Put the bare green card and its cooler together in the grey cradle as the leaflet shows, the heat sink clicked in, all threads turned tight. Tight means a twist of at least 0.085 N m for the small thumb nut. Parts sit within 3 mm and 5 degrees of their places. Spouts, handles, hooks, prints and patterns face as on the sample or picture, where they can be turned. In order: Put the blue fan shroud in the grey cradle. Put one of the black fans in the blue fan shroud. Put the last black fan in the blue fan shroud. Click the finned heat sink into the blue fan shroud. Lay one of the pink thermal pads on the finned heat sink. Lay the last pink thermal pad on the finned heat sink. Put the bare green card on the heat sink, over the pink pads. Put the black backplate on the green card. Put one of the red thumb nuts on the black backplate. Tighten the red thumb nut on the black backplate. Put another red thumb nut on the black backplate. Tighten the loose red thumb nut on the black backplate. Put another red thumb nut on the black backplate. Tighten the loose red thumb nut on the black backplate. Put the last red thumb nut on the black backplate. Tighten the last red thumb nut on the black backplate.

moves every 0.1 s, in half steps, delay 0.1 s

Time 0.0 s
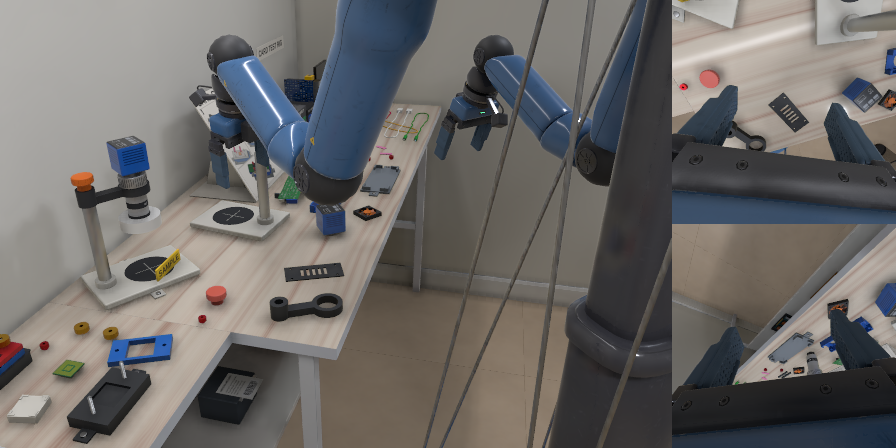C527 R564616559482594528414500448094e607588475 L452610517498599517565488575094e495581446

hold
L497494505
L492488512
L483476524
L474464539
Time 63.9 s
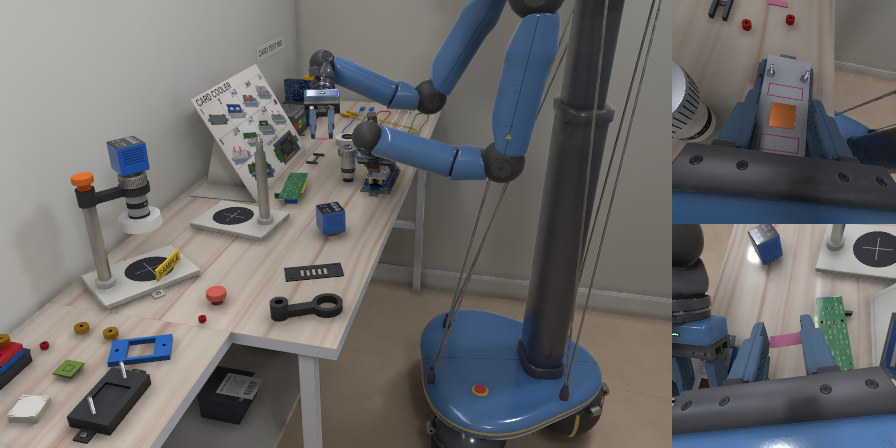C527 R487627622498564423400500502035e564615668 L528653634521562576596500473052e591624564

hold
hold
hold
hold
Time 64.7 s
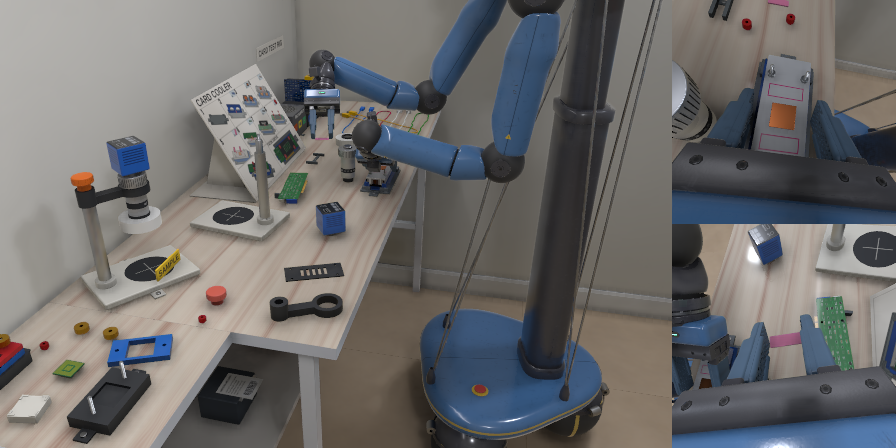C527 R487627622498564423400500502035e564615668 L528652634521563575596500473063e590624564

R502500500 L500464498
R512500497500502500500 L503458493500498500500
R528500498500506500500 L503456487500496500500
R549502497500510500500 L507462468500490500500
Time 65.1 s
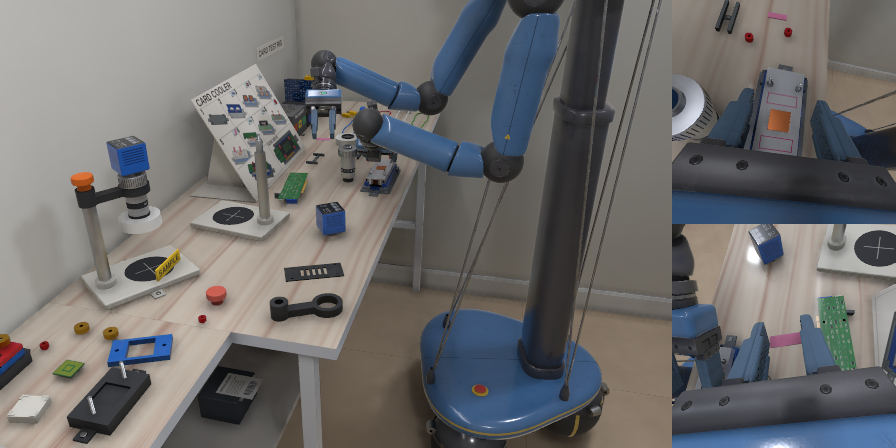C527 R490627622497564423400500504035e567616668 L528644632520563575597500475063e590624564

R569506497500514500500 L511474450500484500500
R586512499502518500500 L516486441500480500500
R595520503502520500500 L515494439500480500500
R593532504500518500500 L512498452500484500500
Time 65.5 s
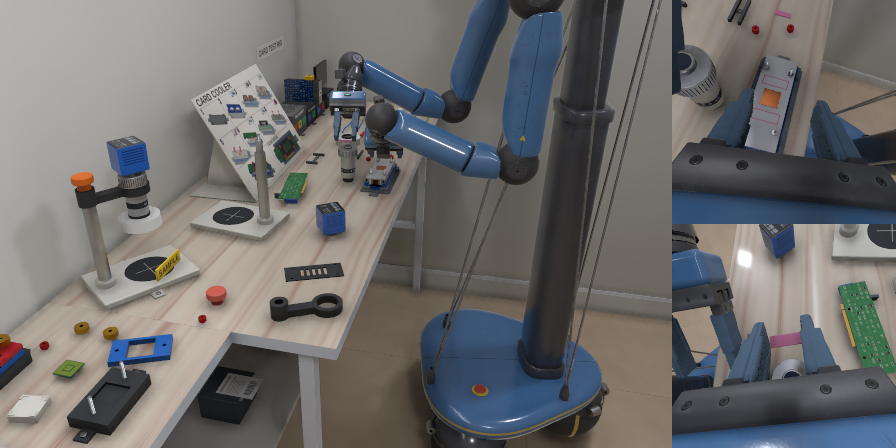C527 R508630622487565425401500517035e589623669 L530640620509563577599500489063e601624561

R583542504498516498500 L508500470500490500500
R564548504498512498500 L503502485
R546550504500506500500 L499500496500498500500
R527542502500502500500
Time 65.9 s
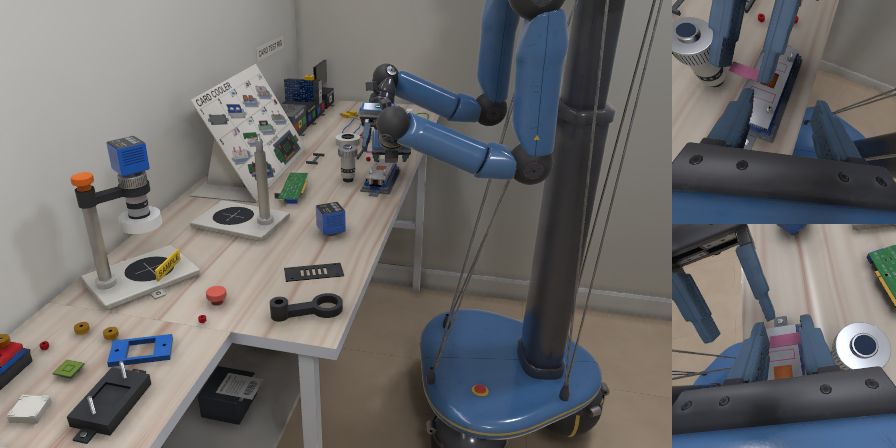C527 R523640623480564426404500526035e611624670 L532640616504563578600500494063e605624561

R515530501
R506516501
hold
hold
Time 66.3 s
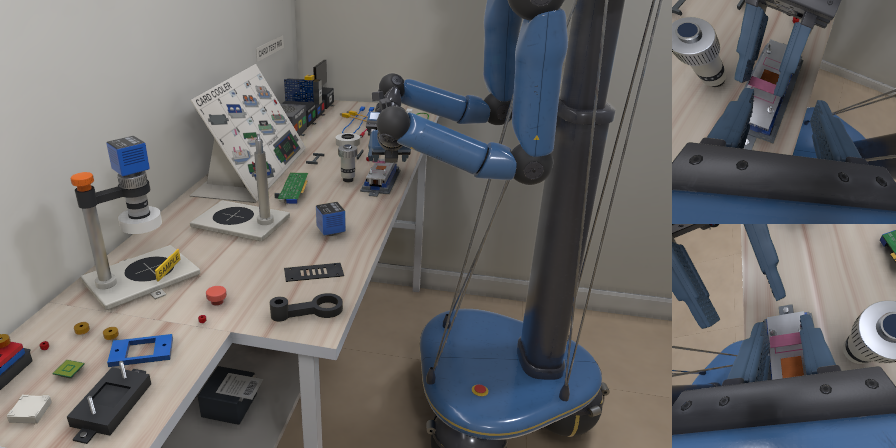C527 R525644623480564426404500527035e614624670 L531640616504563578600500494063e605624561

hold
R500502500 L500500500
R500504498
R500508498
R500510500
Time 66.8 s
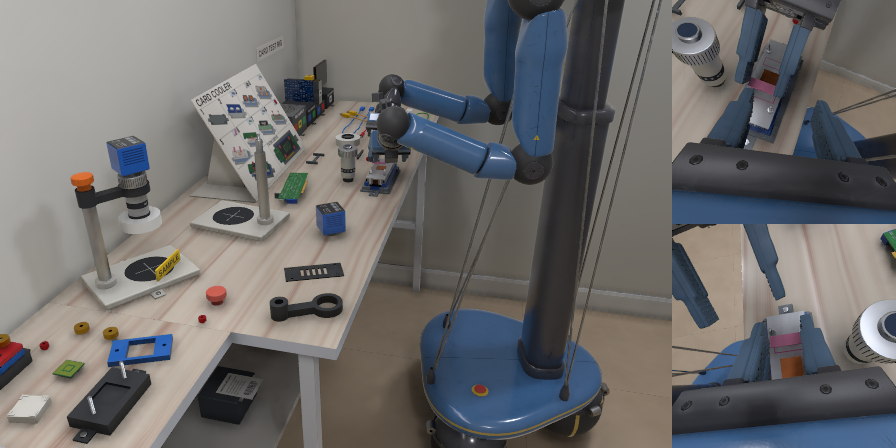C527 R525645623480564426404500527035e614624670 L531640616504563578600500494063e605624561

R500514500
R500516500
R500514500
R500514500
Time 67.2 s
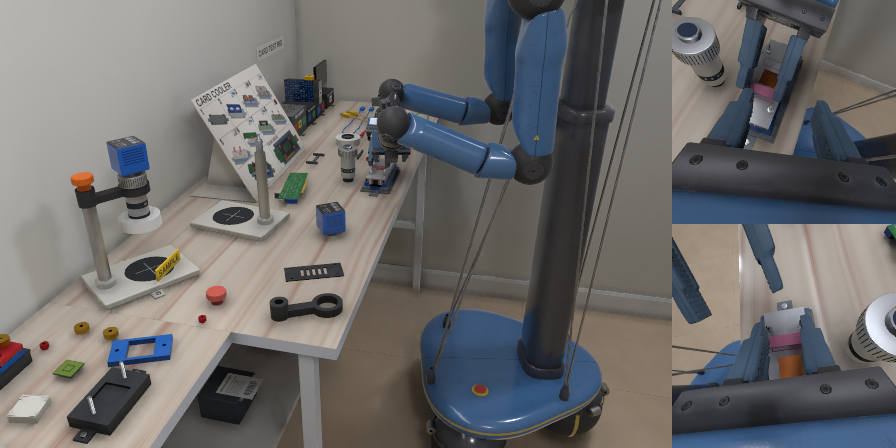C527 R524648623480564426404500526035e615624670 L531640616504563578600500494063e605624561

R502512500
R502510500
R500508500
R500504500500500500505
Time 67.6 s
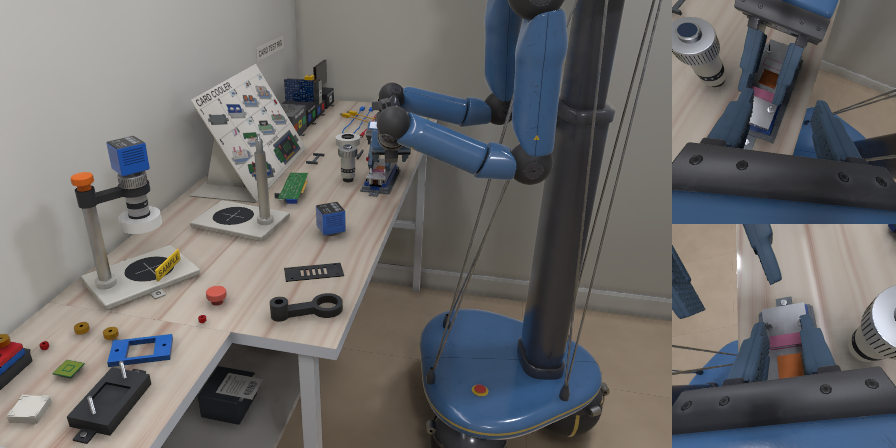C527 R525651623480564426404500526035e616624670 L531640616504563578600500494063e605624561

hold
R500500500
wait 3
R500494500
R500484500
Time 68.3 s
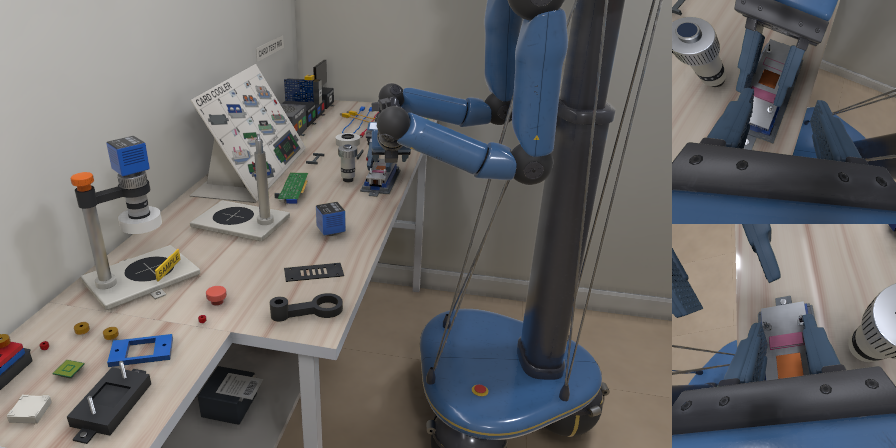C527 R525651623480564426404500526040e615624670 L531640616504563578600500494063e605624561

R500472500
R498460502
R493448506
R484438512500502500500
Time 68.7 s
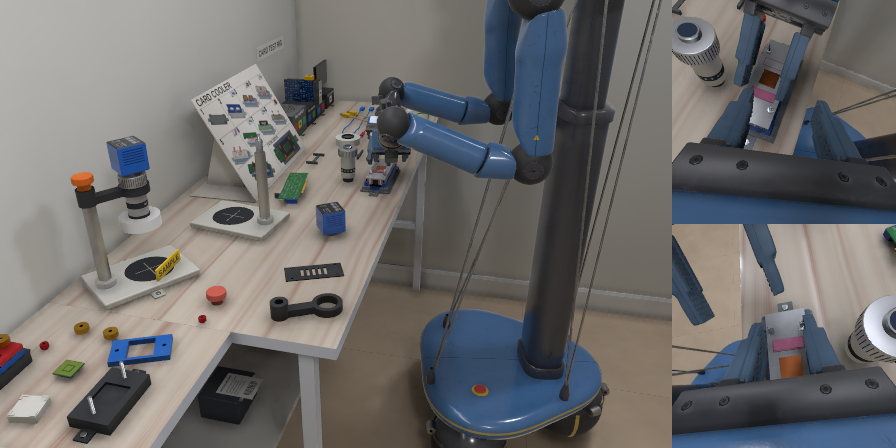C527 R524642623480564426404500527040e613624670 L531640616504563578600500494063e605624561

R472430523500506500500
R462426531500510500500 L500500502500500500483
R453422539500512500500 L501498512
R446418543500512500500 L502496526500502500500
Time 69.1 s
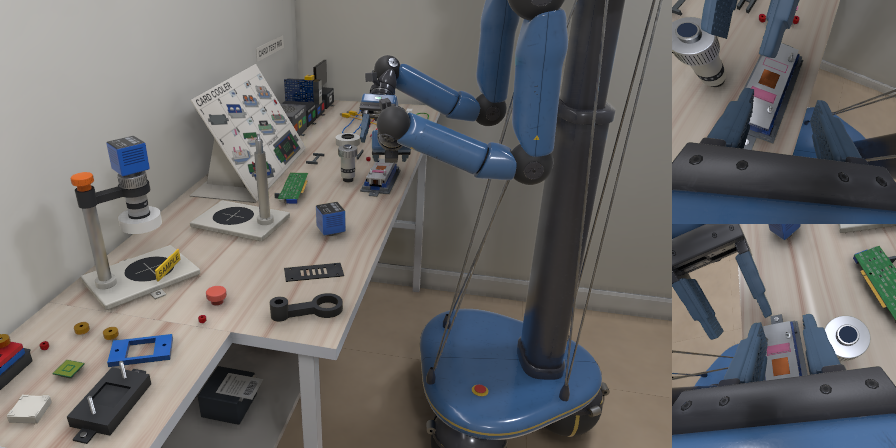C527 R517628629475564427405500532040e602624669 L532640616504563578600500494063e605624561

R443418546500512500500 L502496547500504500500
R444420545500514500500 L503498567500504500500
R451428539500512500500 L503502585500506500500
R458438534500510500500 L503508598498506500500
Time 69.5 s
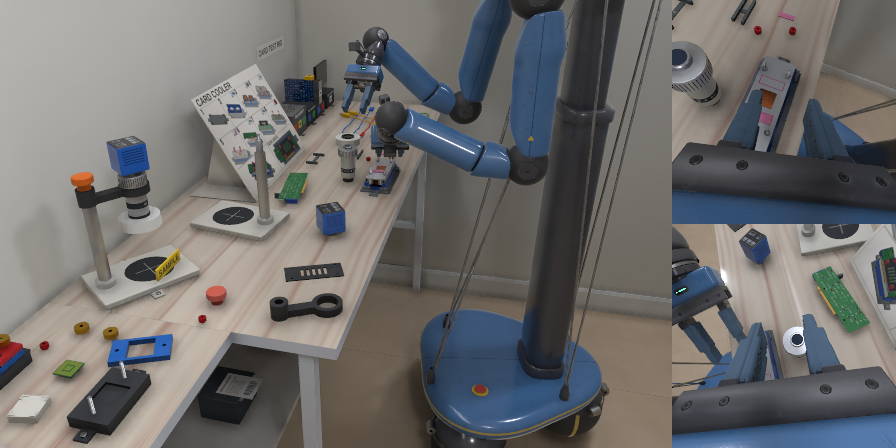C527 R505610638468564430409500541040e583622672 L532639628507563577600500491046e600624561

R471454525500508500500 L505514603498506500500
R483472514 L505516603500506500500
R491486506 L504516602500506500500
L504518602500506500500
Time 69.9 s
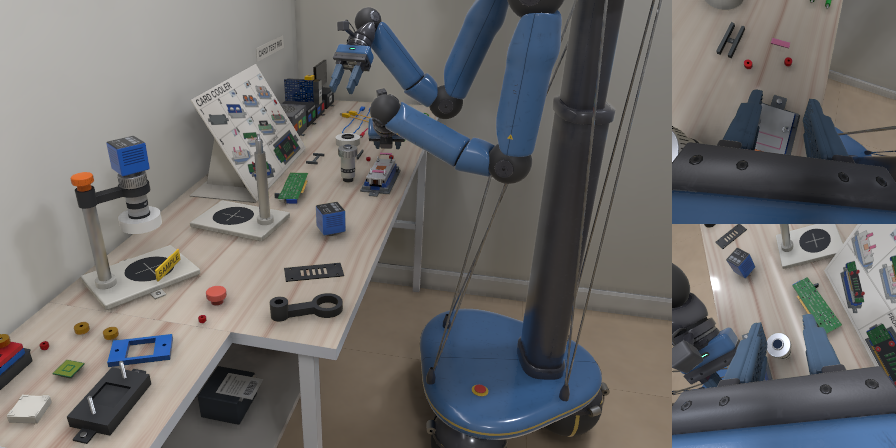C527 R499601643466564432411500545040e575619674 L533643651511564576599500486046e591624566

L504520602500506500500
L504522600500506502500
L503524587500506502500
L503524571500504500500
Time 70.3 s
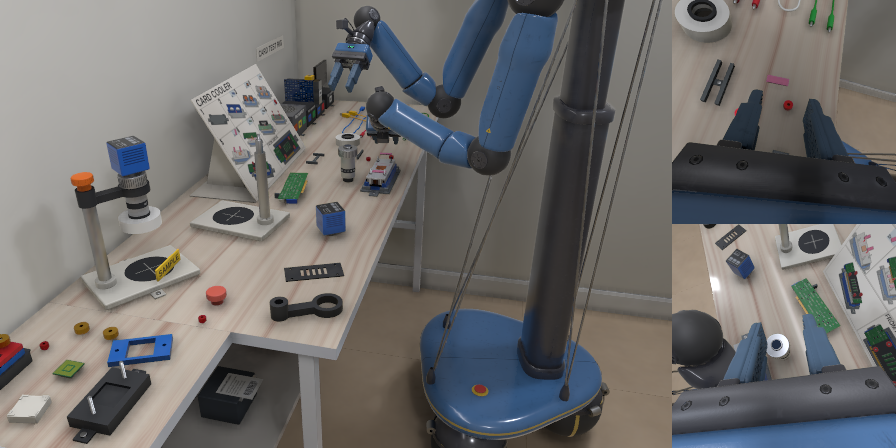C527 R499601643465564432411500545040e575619674 L534647674514564575598500481046e582622577

L501522549500504500500
L501516531
hold
L500502502
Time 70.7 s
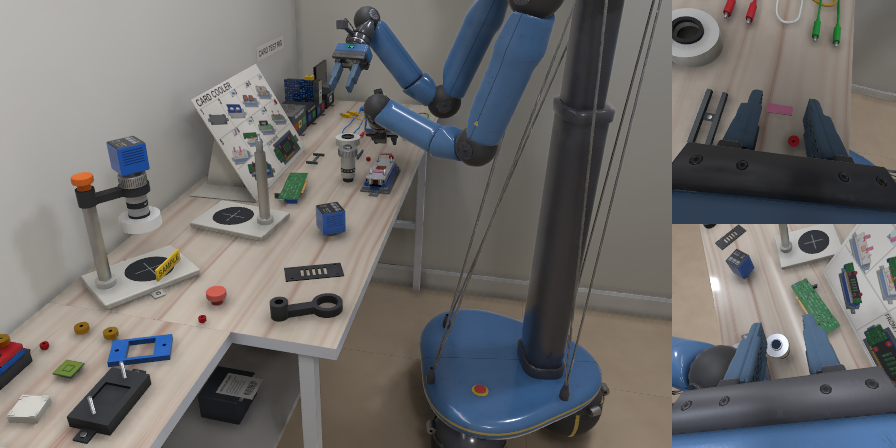C527 R499601643465564432411500545040e575620674 L534652683516564575598500479046e579620581

hold
hold
L501506504
L502514508
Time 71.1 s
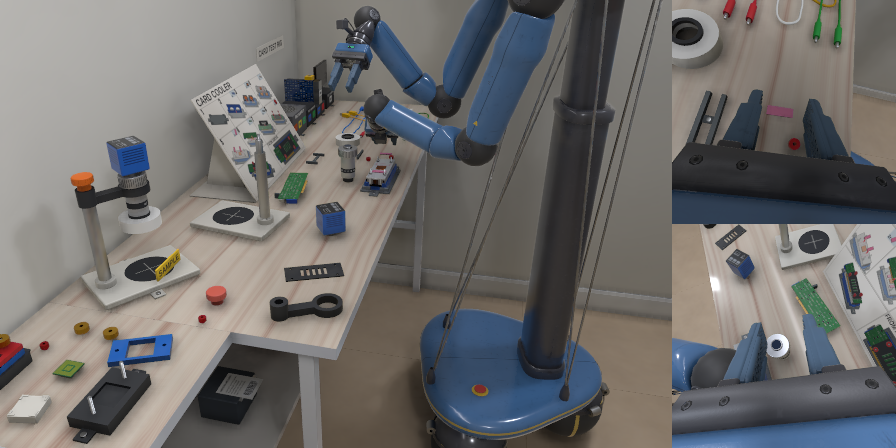C527 R499601643465564432411500545040e575620674 L534653684516564575598500479046e579620581

L503522512
L503528512
L503530512
L502526510
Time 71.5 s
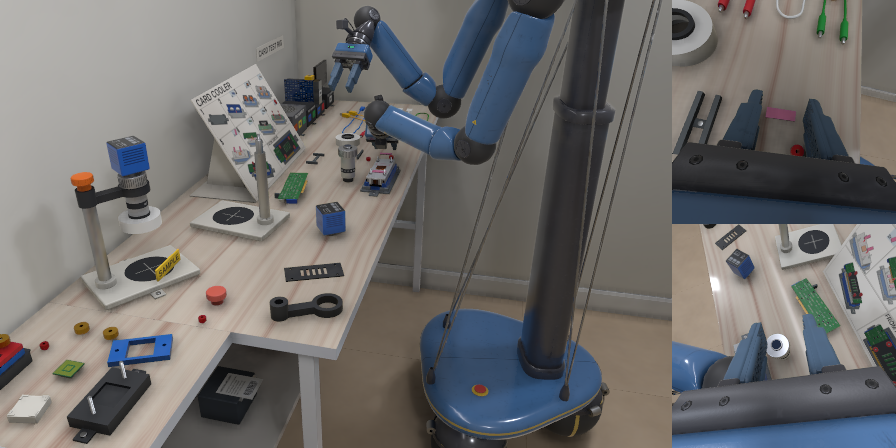C527 R499601643465564432411500545040e575620674 L535658686516564575598500479046e578620583

L501516506
L500508502
L500504500
hold
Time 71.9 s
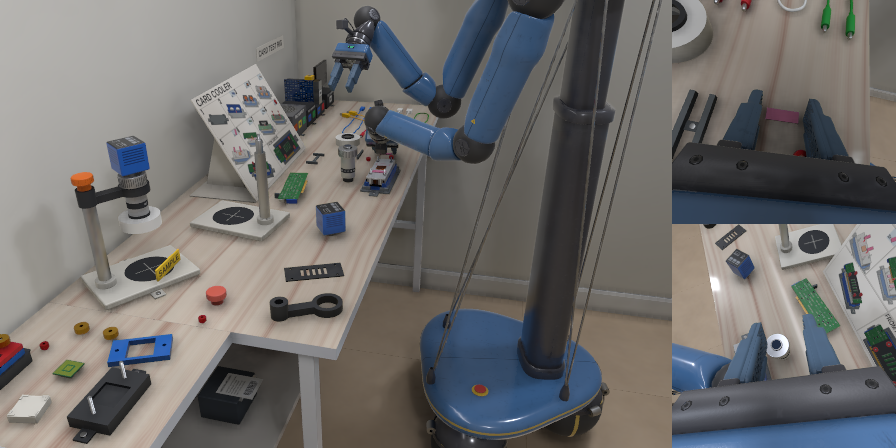C527 R499601643465564432411500545040e575620674 L535661687516564575598500479046e578620583

L502500500500498500487
hold
hold
hold
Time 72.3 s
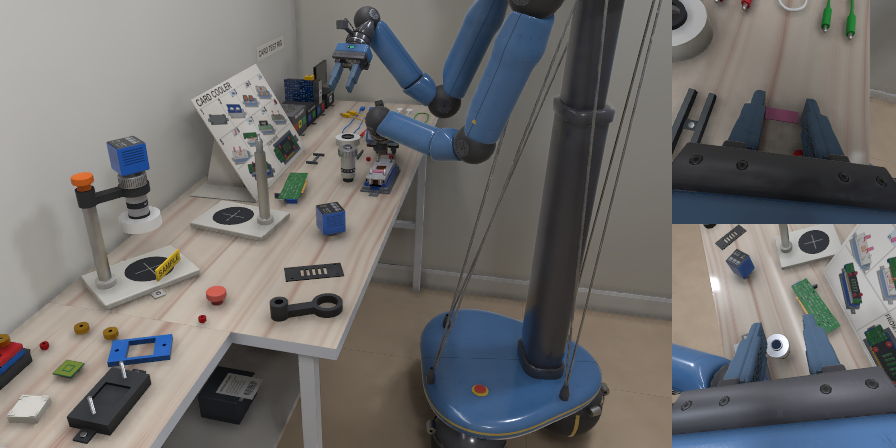C527 R499601643465564432411500545040e575620674 L535661687515564575598500480035e579620583

hold
hold
R499500513500504500500 L500494500
R496500528500508500500 L500486500
R494500548500514500500 L500476500
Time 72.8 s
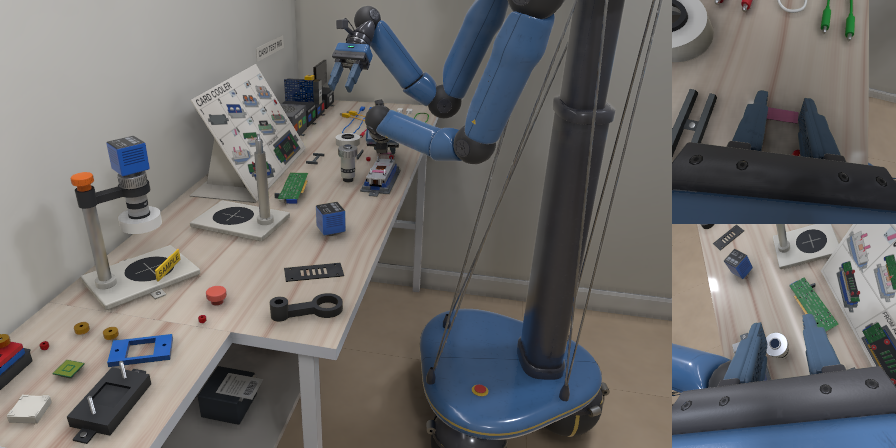C527 R499601646463564433412500548040e576620675 L535659687516564575598500480035e578620583

R492500565500518500500 L500466498
R492500574500520500500 L500454492500502500500
R491500570500518500500 L498444482
R493500553500514500500 L494444464
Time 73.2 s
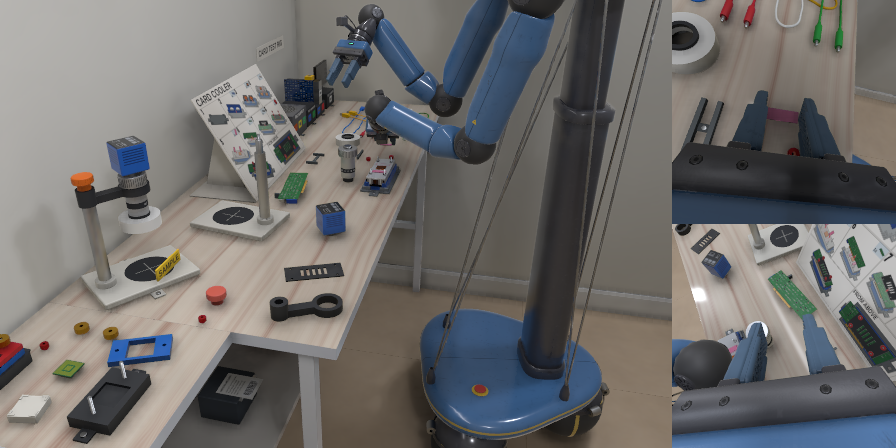C527 R497601661454564438420500560040e577620679 L535650685516564575598500479035e579620582

R495500532500510500500 L492450446500502500500
R497498515 L493458430500504500500
L490468418500504500500
L491478412500504498500
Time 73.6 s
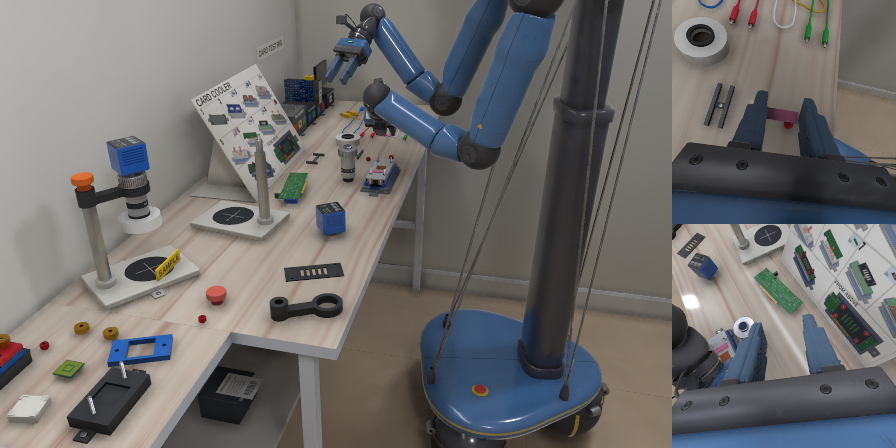C527 R496601666452564440422500563040e577620680 L533640670517564575597501477035e581622576

L490486408500504498500
L490496410500504500500
L491506414500504500500
L492516426500504500500
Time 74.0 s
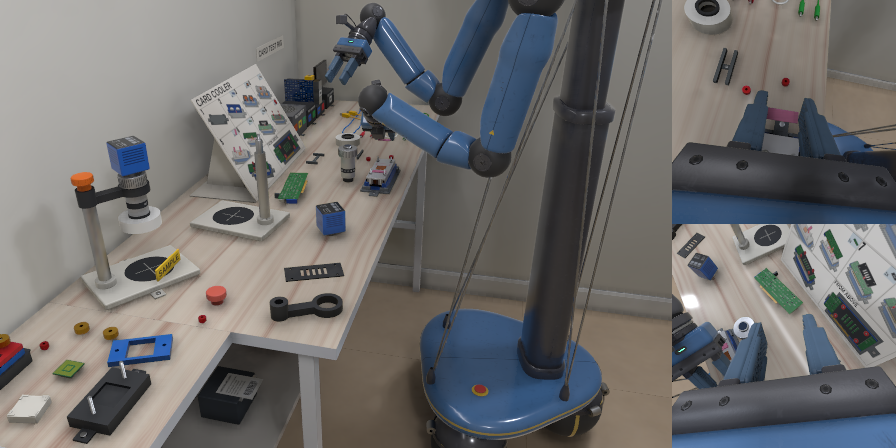C527 R496601666452564440422500563040e577620680 L530639648520564574597500474035e586624568

L493522440
L495522458500502500500
L497518476
L500512490
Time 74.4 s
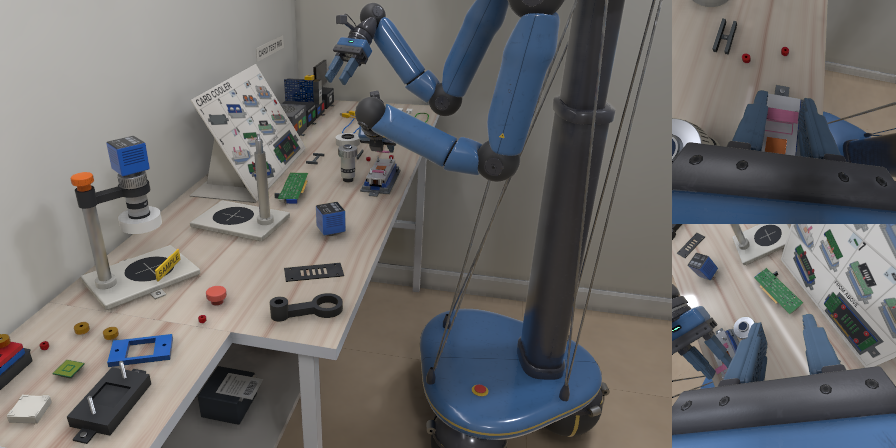C527 R496601666452564440422500563040e577620680 L529643640520564574596500473035e589624566

hold
L500500500
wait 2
L500502500
L500504500
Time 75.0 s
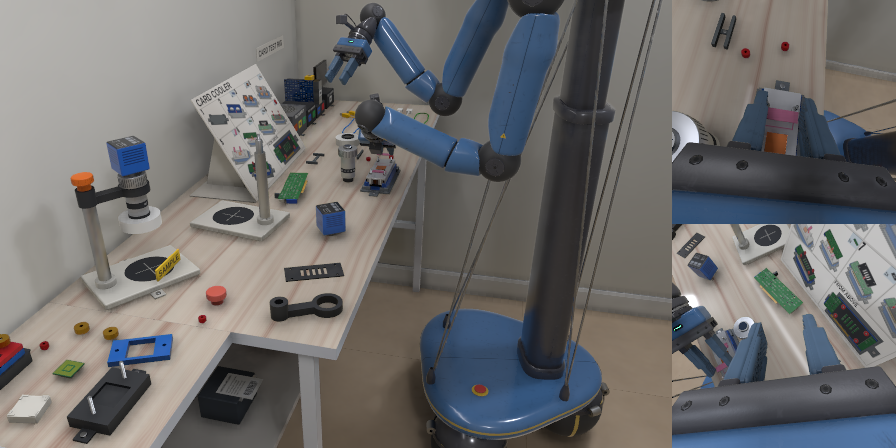C527 R496601666452564440422500563040e577620680 L529644640520564574596500473035e589624566

L500508498
L500512498
L500514500
L500514500
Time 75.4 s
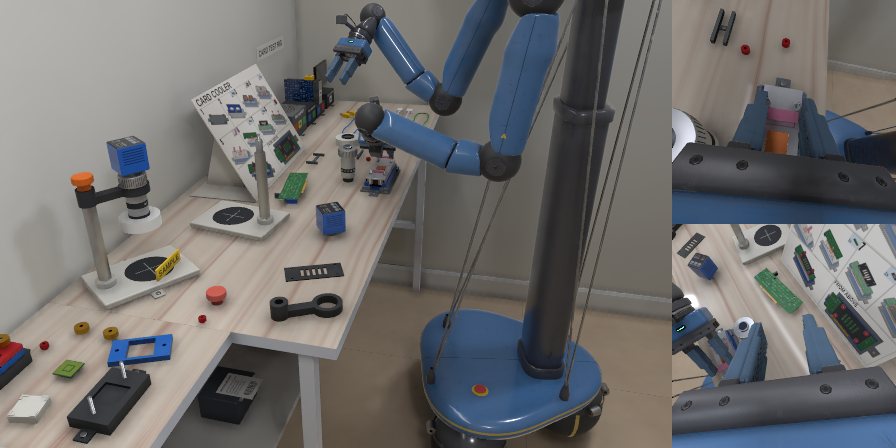C527 R496601666452564440422500563040e577620680 L529646640520564574596500473035e589624565

L500514500
L500514500
L500512500
L500510500
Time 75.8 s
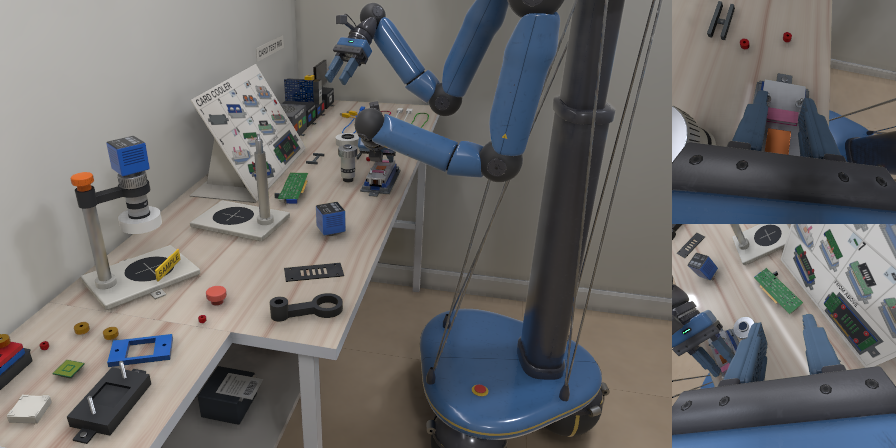C527 R496601666452564440422500563040e577620680 L529650640520564574596500473035e590624565

L500508500
L500504500500500500505
L500502500
hold
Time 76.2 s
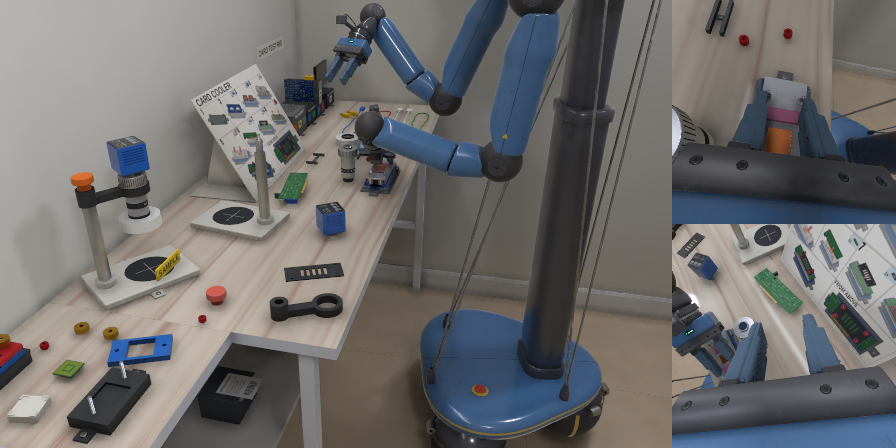C527 R496601666452564440422500563040e577620680 L529651640521564574596500473035e590624565

hold
hold
hold
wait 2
R496508491500498500530 L500492500
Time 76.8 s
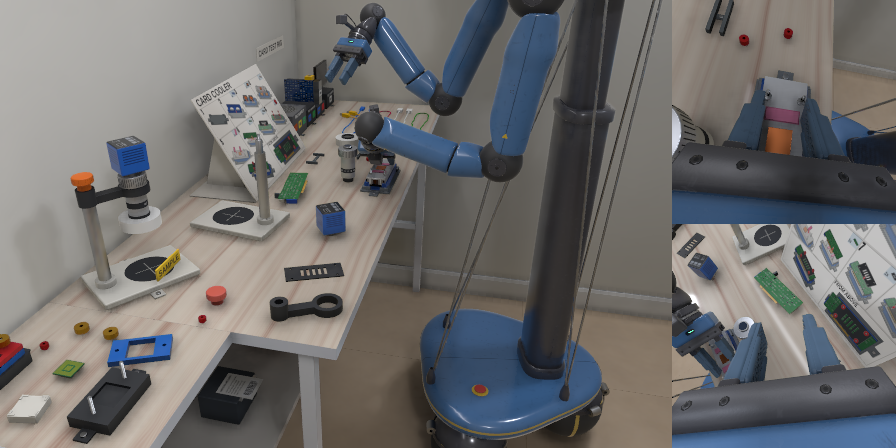C527 R496601666452564440422500563040e577620680 L529651640521564574596500473040e590624565

R489518480502494500500 L500484500
R480532466502488500500 L500472500
R471546453502484498500 L500462498500498500522
R465558442502480498500 L498454492498496498500
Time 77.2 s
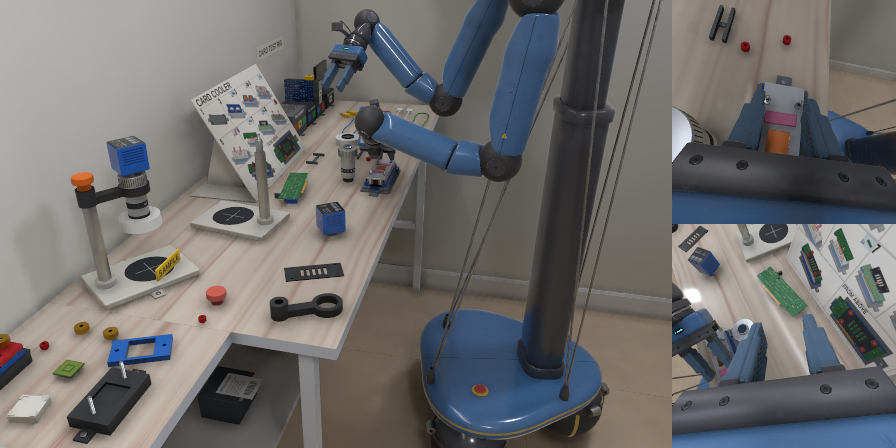C527 R492608659458565437417500556052e577620678 L529645640520564574597500474040e589624565

R459564433502476500500 L495448485493492497500
R458566430502474500500 L489450470489486496500
R458566431500476500500 L484460456484482493500
R458568431500476500500 L479474443482476494500
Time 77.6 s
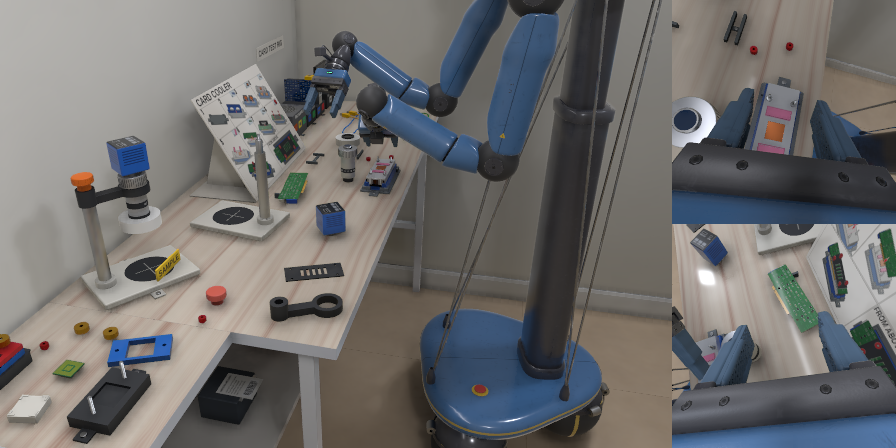C527 R482625642472566430407501537070e571618674 L526634632514571569599495486062e587624566

R458566431498476500500 L477484433480472494500
R458566431497476503500 L475496426480470494500
R458564431497476503500 L472506422482468494500
R464558438496478501500 L472510420483468496500
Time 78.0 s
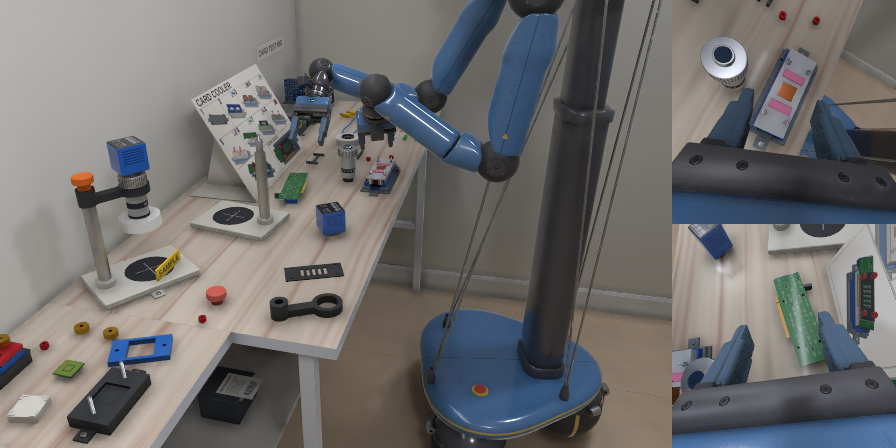C527 R473638628484565425402501521070e561614670 L521633617503579561599490508062e588624564

R468548450496482501500 L472510420483468498500
R476534464498488502500 L474510422483466498500
R485520479498494502500 L472510422485466499500
R493508489 L472508420488466501500
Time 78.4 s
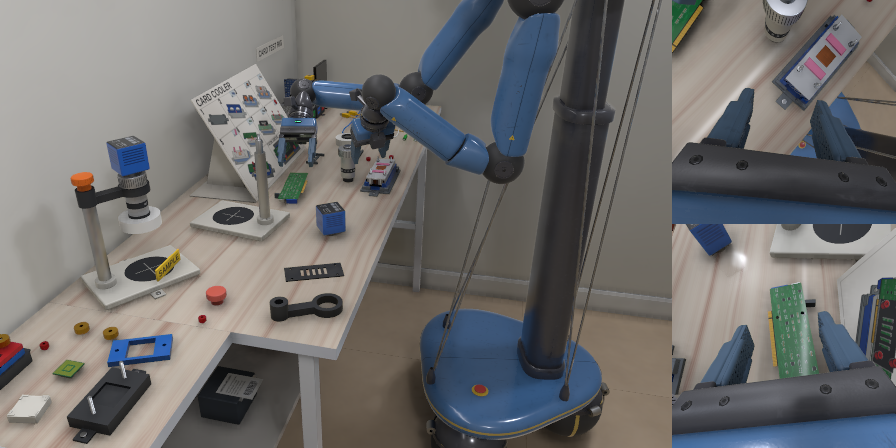C527 R468646619492563423401500511070e553608668 L515635599490586551593491534062e590624562

L474508420488466501500
L474508420488464503500
R500500502500500500500 L472508420489464505500
L470508421491464504500
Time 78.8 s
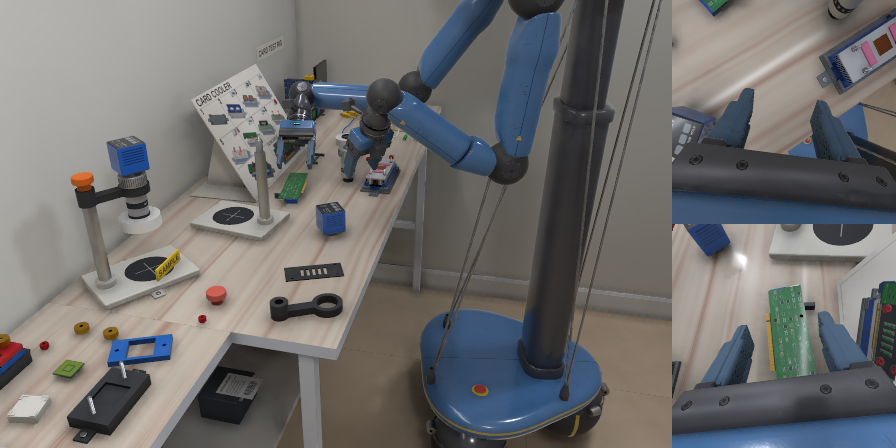C527 R468647619492563423401500511070e553608667 L509637581476589539581496559062e592624562

L470508421493464504500
L472508420493464508500
L472508420496464509500
L472506420496464509500
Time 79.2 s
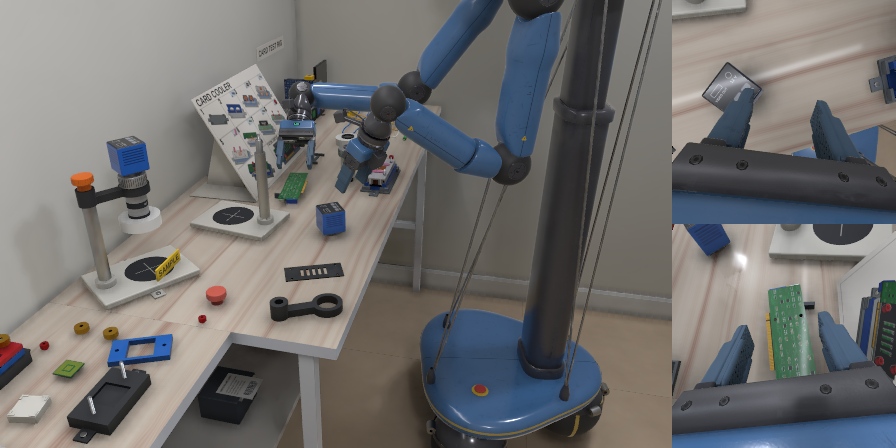C527 R468647619492563423401500511070e553608667 L503639563463589527561502579062e594624561

L472506418496464509500
L472506420498466511500
L472506420501466512500
L472504420501464514500
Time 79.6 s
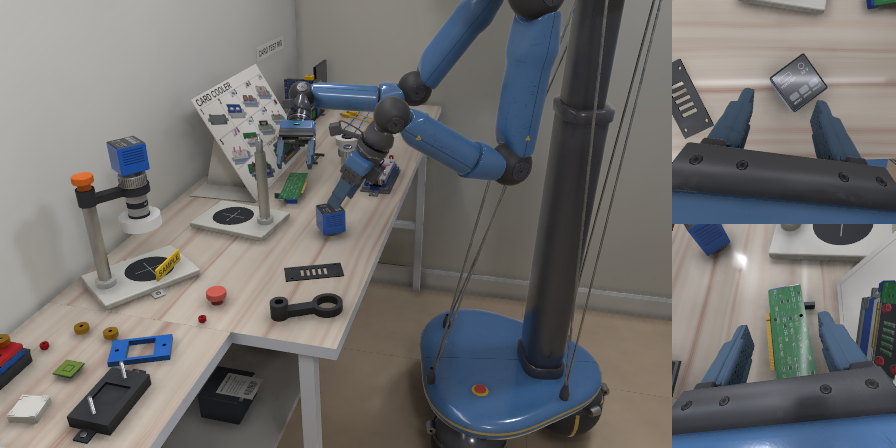C527 R468647619492563423401500511070e553608667 L497640545451586515538506592062e594624560

L472504420501464514500
L472504420502466516500
L472506422504468518500
L473514426506468519500
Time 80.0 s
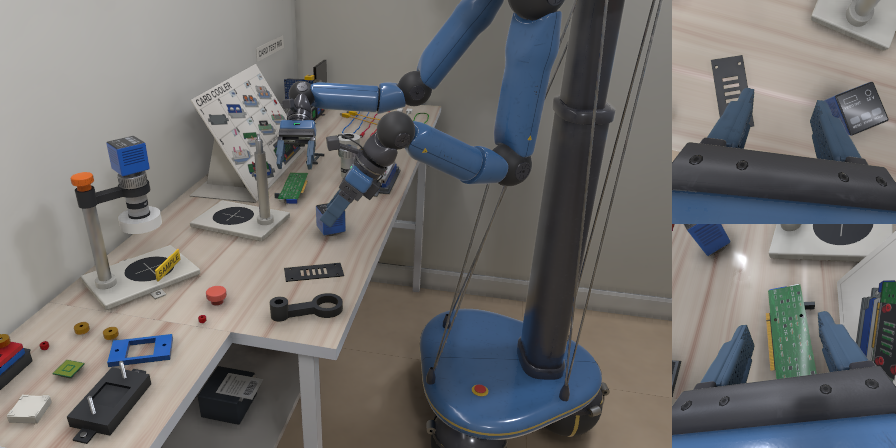C527 R468647619492563423401500511070e553608667 L490642525437578501508506599062e593624560

L476522430506468519500
L481528443506472517500
L484530456505478515500
L490524472503484512500
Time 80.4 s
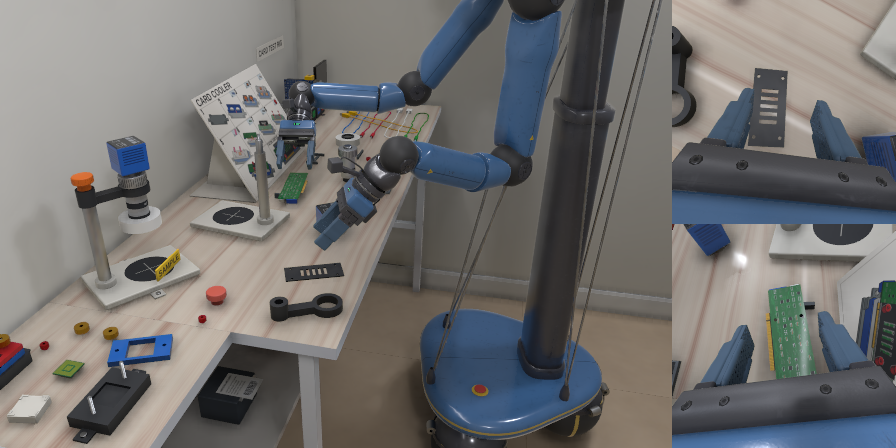C527 R468647619492563423401500511070e553608667 L486647514430571492490501599062e594624560

L494516483502490508500
L498508492
L500502498
hold
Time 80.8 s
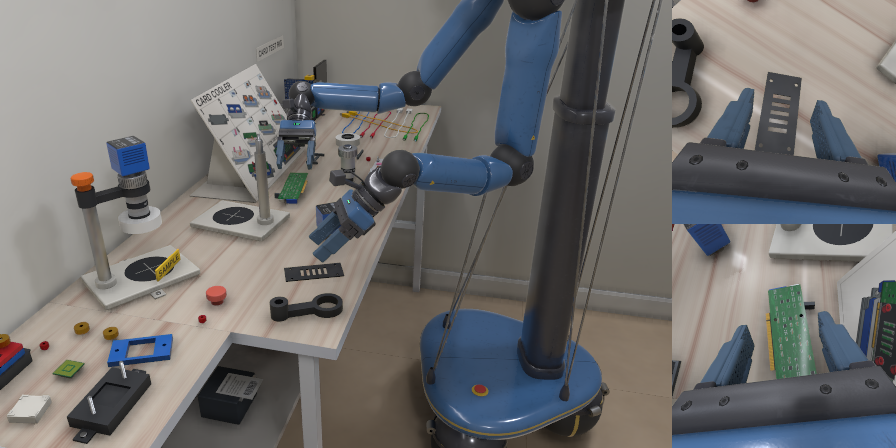C527 R468647619492563423401500511070e553608667 L485650512428568489486500599062e594624560

hold
R502504498 L500500500
R501512496
R500522492
R497528488
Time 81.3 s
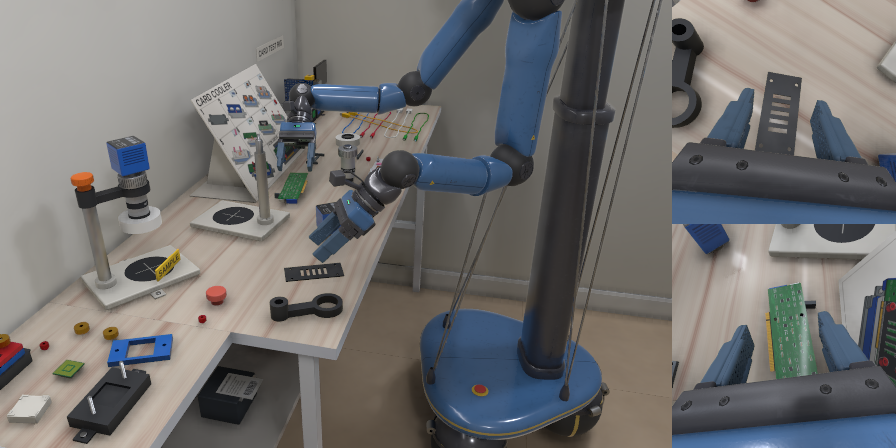C527 R468649618492563423401500511070e553608667 L485650512428568489486500599062e594624560

R499530488
R499530488
R500526490
R499520494500500502500
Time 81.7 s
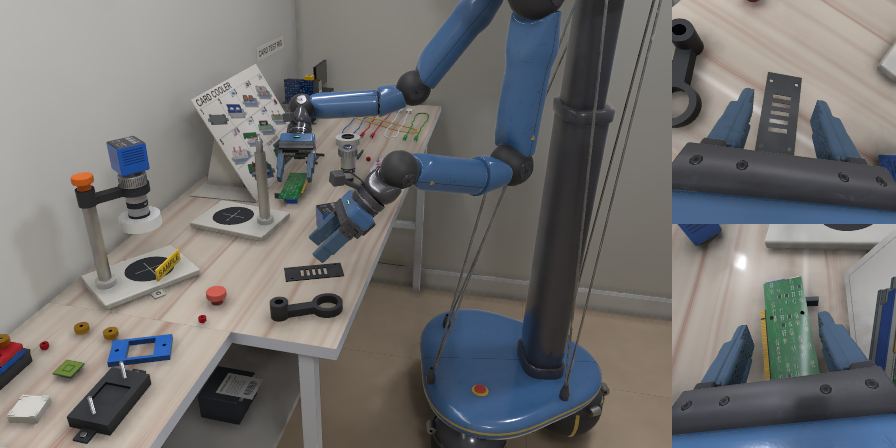C527 R468656615492563422401500511070e551607666 L485650512428568489486500599062e594624560

R500512498
R500506502
R500502502
hold
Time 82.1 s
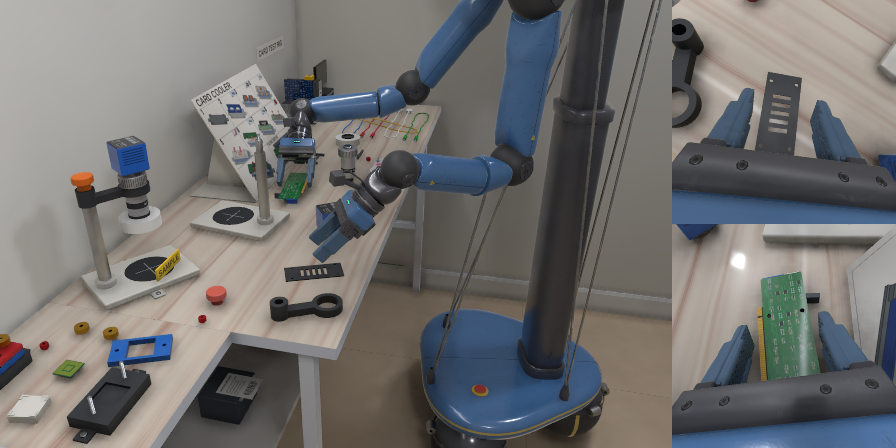C527 R468658615491563423401499511070e551607666 L485650512428568489486500599062e594624560

R500500500500500500482
hold
hold
hold
R502498500
